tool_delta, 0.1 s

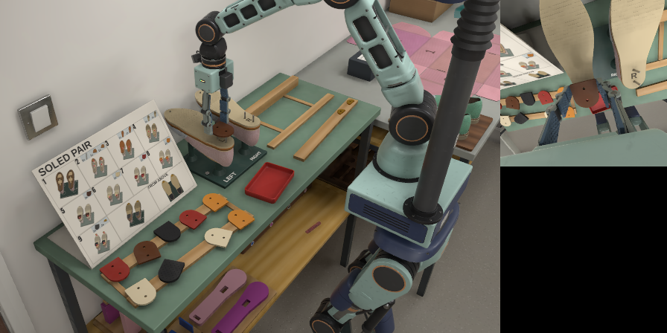R -95 813 1218, -1 100 0, 59 0 80, 59. Base. Camera 1006, 0 62 78, 100 0 0

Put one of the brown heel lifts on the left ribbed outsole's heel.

R500500503500500500492 B500500500
